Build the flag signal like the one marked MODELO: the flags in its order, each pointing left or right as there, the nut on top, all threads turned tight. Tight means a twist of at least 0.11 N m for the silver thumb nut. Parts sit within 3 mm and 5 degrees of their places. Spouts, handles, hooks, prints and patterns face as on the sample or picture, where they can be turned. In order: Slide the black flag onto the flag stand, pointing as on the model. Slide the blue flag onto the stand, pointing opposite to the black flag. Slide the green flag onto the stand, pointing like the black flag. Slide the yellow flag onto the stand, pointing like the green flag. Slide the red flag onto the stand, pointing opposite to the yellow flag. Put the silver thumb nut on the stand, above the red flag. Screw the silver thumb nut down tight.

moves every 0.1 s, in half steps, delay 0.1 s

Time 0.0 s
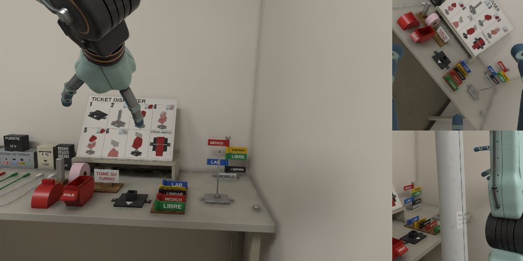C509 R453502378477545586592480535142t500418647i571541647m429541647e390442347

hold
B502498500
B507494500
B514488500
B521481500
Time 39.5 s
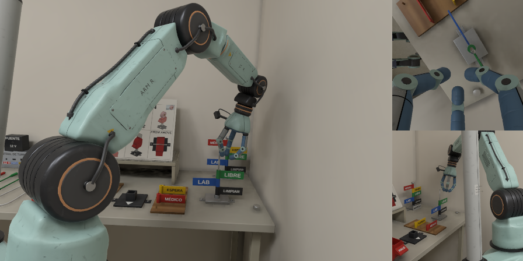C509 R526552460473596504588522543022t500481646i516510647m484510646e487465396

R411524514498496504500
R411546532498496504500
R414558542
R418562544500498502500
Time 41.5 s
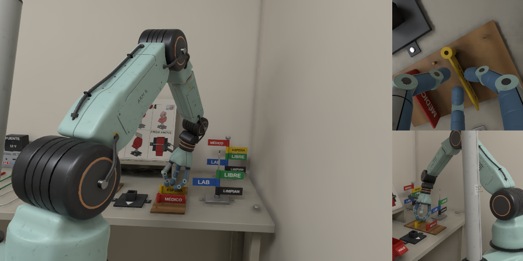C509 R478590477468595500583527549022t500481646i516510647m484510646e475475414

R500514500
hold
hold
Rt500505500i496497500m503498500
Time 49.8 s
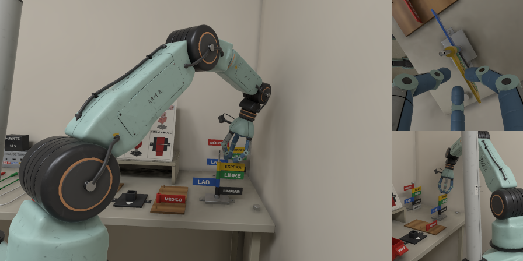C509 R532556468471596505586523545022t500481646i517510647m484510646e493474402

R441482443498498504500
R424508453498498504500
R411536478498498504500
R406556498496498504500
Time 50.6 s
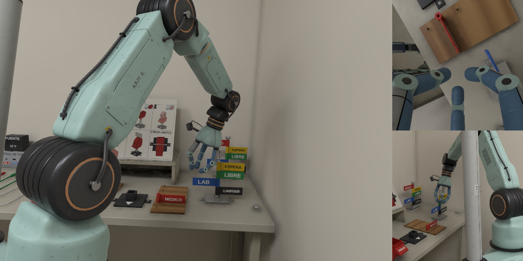C509 R499566457467594502584528547022t500481646i517510647m484510646e479460395

R422562502
R438556501498498502500
R462544500
R480532501
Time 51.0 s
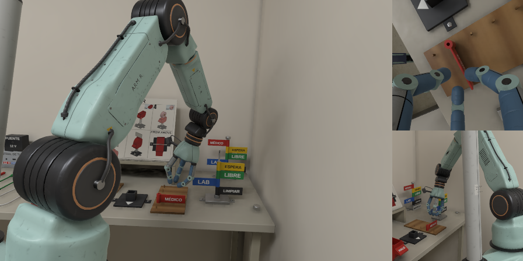C509 R481579457465594501582530548022t500481646i517510647m484510646e475462399

R492518500
hold
hold
hold
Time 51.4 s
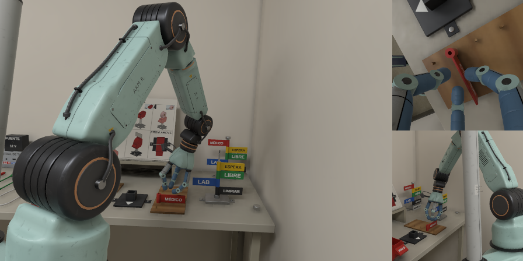C509 R479584457465594501582531548022t500481646i517510647m484510646e475463402

R500512498
R500524498500502498500
R500528500
R500528500
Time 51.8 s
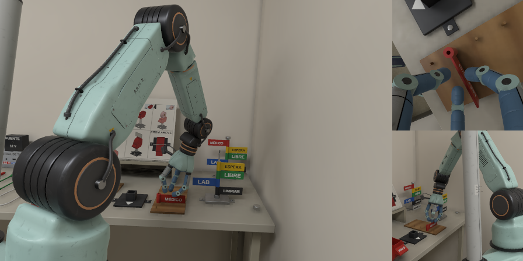C509 R479587457466594501583530547022t500481646i517510647m484510646e476464402

R500526500
R500522500t500504500i496497500m504497500
hold
R502504500t500504500i496497500m504497500
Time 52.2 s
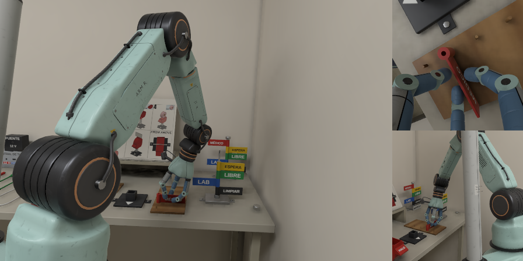C509 R479592457466594501583530547018t500483646i515509647m485509647e477467405

Rt500504500i495498500m504498500
R500500500t500504500i495498500m504498500
Rt500504500i495498500m504498500
Rt500505500i499499500m505497500
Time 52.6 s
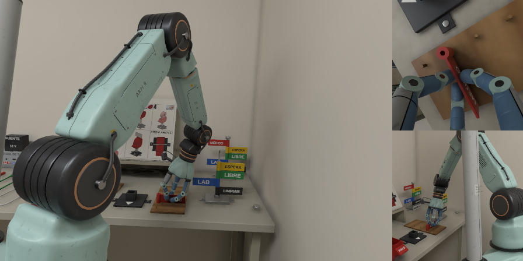C509 R479593457466594501583530547008t500488646i510506647m490506647e477467405

Rt500499500m505497500
Rm506497500
Rt500505497i490494495m506497496
Rt500515492i480489487m517492487
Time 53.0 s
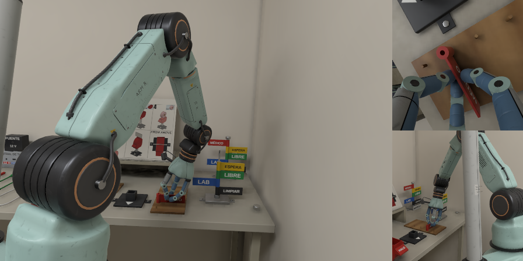C509 R479593457466594501583530547005t500488647i511506648m493503648e477467405

Rt500522487i471484478m525487478
R500498500t500522486i471483476m526487477
R500484500t500521487
R500470500502498500500
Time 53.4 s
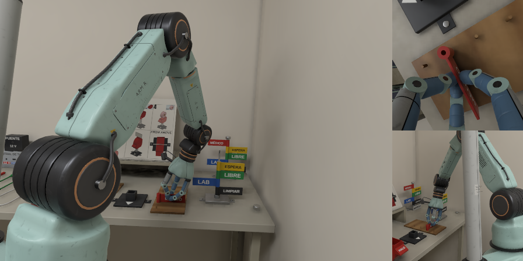C509 R479592457466594501583530547000t500493645i509505647m495501645e477467405

R502460500512486499500
R504456500522472497500
R508456502528458493500
R510458506533450488500
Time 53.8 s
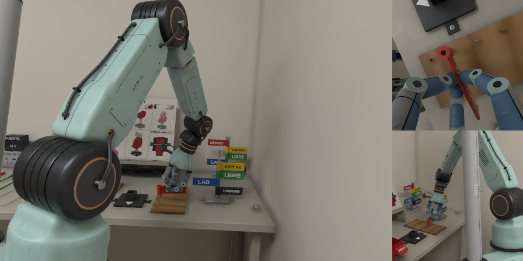C509 R479583457467594506575522562000t500493645i509506647m495502645e475462400

R514462509535446484500
R518464509535446480500
R521464511531446477500
R523464511529446473500
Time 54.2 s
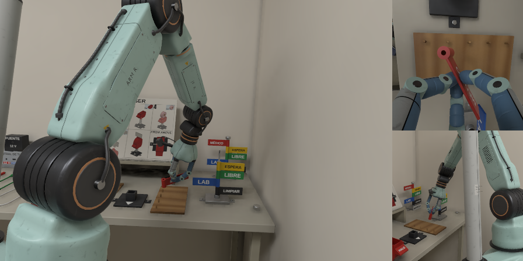C509 R483575460474595519545495589000t500493645i509506647m495502645e472456392

R523464513525446469500
R523464513520446467500
R523464513516446465500
R523464513512444463500
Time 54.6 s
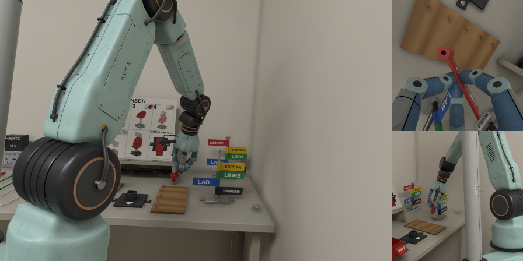C509 R488567463487595527502473596000t500493645i509506647m495502645e469452386

R521464513506446462500
R521464513502446462500
R521464513498446462500
R519464515494446462500
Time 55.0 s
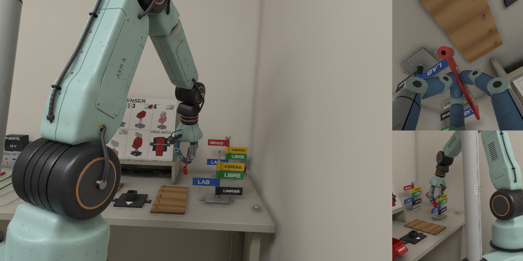C509 R493559466502596529455475586000t500493645i509506647m495502645e465449382

R521466515490446462500
R521466513486446465500
R521468513482446467500
R521470515479446469500
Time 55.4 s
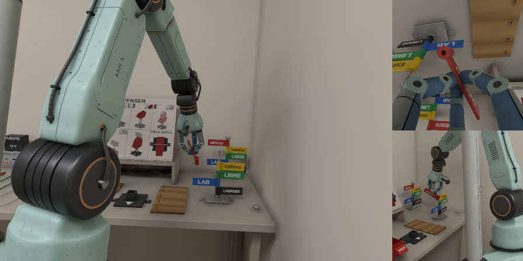C509 R498551469517595525420498561000t500493645i509506647m495502645e464449381

R523472515475446471500
R523474515471446473500
R525478515467446478500
R527482515465446482500
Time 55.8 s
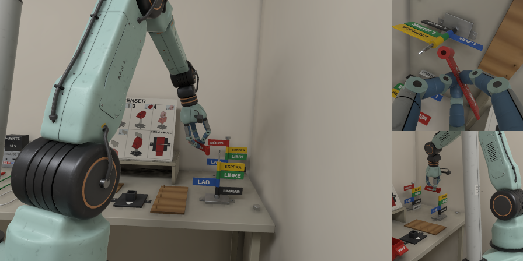C509 R504545471528595515405525521000t500493645i509506647m495502645e463450385

R529486515465446486500
R529490513463446490500
R527496511464452496500
R523500511468458497500
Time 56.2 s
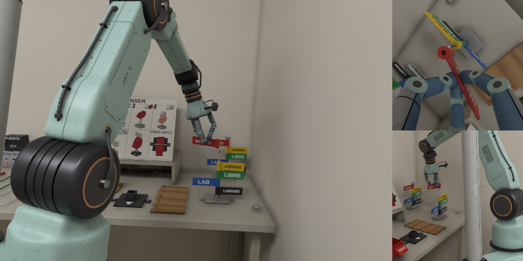C509 R510543474534594501409533475000t500493645i509506647m495502645e465455393

R516504507478468499500
R508506504486480501500
R504504502494490500500
hold
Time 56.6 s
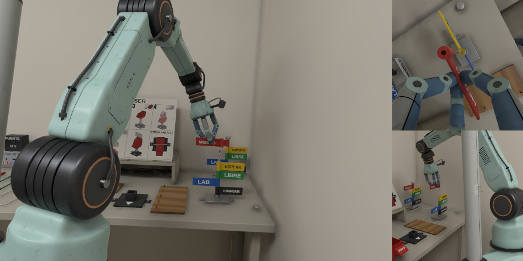C509 R513543475534594494417527452000t500493645i509506647m495502645e467459399

hold
hold
R498500498
R496500494500500502500
R496502490
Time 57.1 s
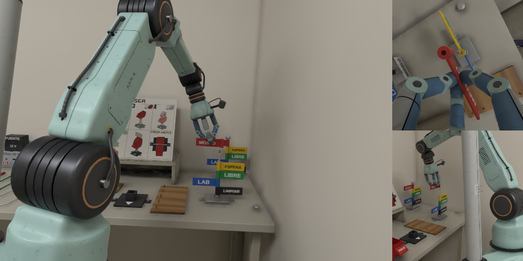C509 R513544475534594494417527451000t500493645i509506647m495502645e467459399

R495502488500498502500
R496502490
R496502492
R496506494500500502500
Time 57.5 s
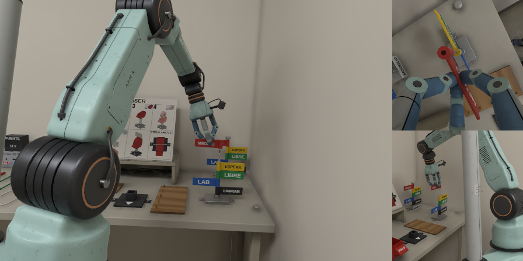C509 R512544473533594494417526450000t500493645i509506647m495502645e467458397

R498508496
R500510498
R498512500
R498512500
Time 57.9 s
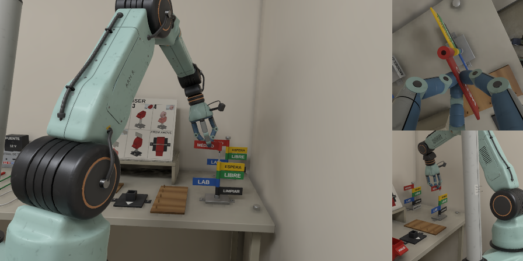C509 R511546472532594495417525450000t500493645i509506647m495502645e467457397

R498512500
R498510500
R498510500
R500510500m525487478
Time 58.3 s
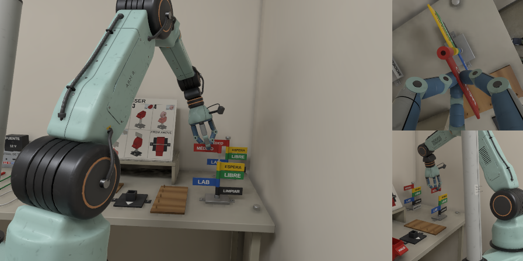C509 R511548472532594495417526450000t500493645i509505647m495502645e467458398

R502512500
R502510500
hold
hold
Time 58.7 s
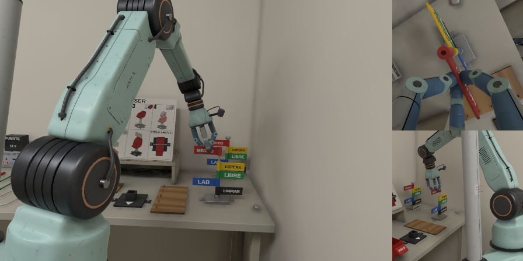C509 R511551472532594495417526450000t500493645i509505647m495502645e467458398

hold
R500512500500500498500
R500526500
R498528500500500498500
R500520500t500515491i478487484m520490485
